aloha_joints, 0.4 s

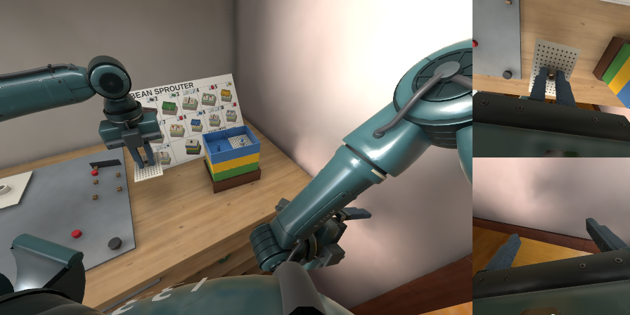R joints 109 -13 -139 118 -92 106 -101, 352 -170 93, 48 -82 -33, 38 -15 91, 110. L joints 111 74 -105 118 97 -93 82, 379 334 166, -1 1 -100, 63 -78 -1, 16. Torso joints 352. Base. Camera 110 22 487, 72 19 -67, 26 -97 0
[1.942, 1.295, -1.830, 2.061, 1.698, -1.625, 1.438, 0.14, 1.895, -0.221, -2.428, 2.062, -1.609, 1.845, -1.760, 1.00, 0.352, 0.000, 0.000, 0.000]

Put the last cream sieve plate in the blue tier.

[1.874, 0.953, -1.755, 1.813, 1.752, -1.604, 1.505, 0.09, 1.892, -0.222, -2.431, 2.060, -1.610, 1.844, -1.759, 1.00, 0.353, 0.000, 0.000, 0.000]
